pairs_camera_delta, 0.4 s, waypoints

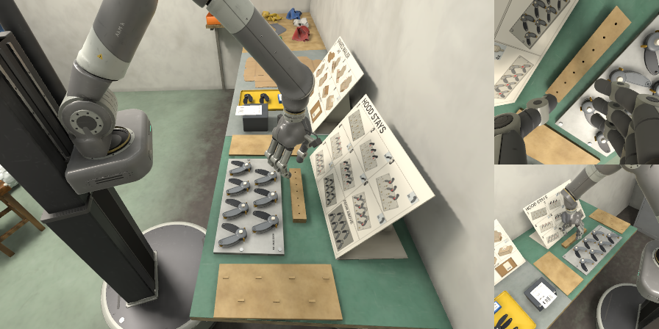R 141 -6 841, 6 73 68, -83 42 -37, 53, tips 0 -42 176, 30 34 178, 0 35 178, -30 35 178. Base. Camera 1485, -6 -73 -68

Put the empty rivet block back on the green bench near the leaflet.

position x=+17 y=-4 z=+25 rotation rx=+1.9 ry=+22.2 rz=+21.1 grip=-5 thumb thumb_x=+0 thumb_y=+5 thumb_z=+0 index index_x=+0 index_y=-1 index_z=+0 middle middle_x=+0 middle_y=-1 middle_z=+0 ring ring_x=+0 ring_y=-1 ring_z=+0 | base forward=+0 left=+0 turn_left=+0.0
